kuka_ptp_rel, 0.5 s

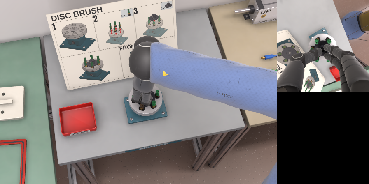R joints 155 28 -134 117 -60 46 21, 622 -163 1019, -1 0 -100, -85 52 1, 4, tips 0 -13 177, 15 11 178, -15 15 178. Torso joints 419. Base. Camera 161 -58 2098, 40 -7 -92, -18 -98 -1

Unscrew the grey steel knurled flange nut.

PTP_REL {A1 3.20, A2 -2.93, A3 -5.30, A4 0.28, A5 6.58, A6 1.72, A7 -52.10}
GRIP(0.0)
